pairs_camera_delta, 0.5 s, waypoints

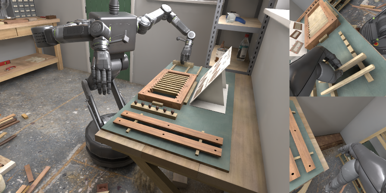R -157 -47 808, -5 88 47, 20 47 -86, 96, tips 15 -12 123, 21 106 124, 4 106 125, -13 107 122, -28 104 102. L 318 -282 1632, -3 85 53, 41 -47 78, 0, tips 15 -38 123, 21 -53 125, 6 -53 126, -10 -40 63, -21 -39 57. Base. Camera 1333, 5 -88 -47

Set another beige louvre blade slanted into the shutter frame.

R: position x=-1 y=-1 z=+0 rotation rx=+0.1 ry=+0.0 rz=+0.0 | L: position x=-18 y=-24 z=-74 rotation rx=+2.1 ry=+0.6 rz=-1.4 grip=-1 thumb thumb_x=+6 thumb_y=-40 thumb_z=-24 index index_x=-3 index_y=+20 index_z=-11 middle middle_x=-2 middle_y=+23 middle_z=-14 ring ring_x=+0 ring_y=+0 ring_z=-5 little little_x=+1 little_y=-1 little_z=-3 | base forward=+0 left=+0 turn_left=+0.0
